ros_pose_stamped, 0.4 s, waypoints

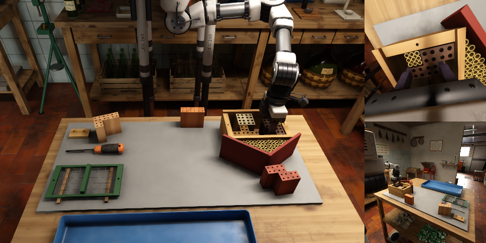R 633 308 86, -1 0 -100, 100 0 -1, 59. Base. Camera 1328 -45 754, -74 5 -67, 5 100 2
pose: {position: {x: 0.6330, y: 0.3076, z: 0.0855}, orientation: {x: -0.706, y: -0.708, z: 0.001, w: 0.002}}
gripper: {position: 0.0586}
base: {forward: 0.0000, left: 0.0000, turn_left: 0.000}

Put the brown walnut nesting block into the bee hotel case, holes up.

pose: {position: {x: 0.6325, y: 0.3080, z: 0.0854}, orientation: {x: -0.707, y: -0.707, z: 0.003, w: 0.005}}
gripper: {position: 0.0686}
base: {forward: 0.0000, left: 0.0001, turn_left: 0.000}
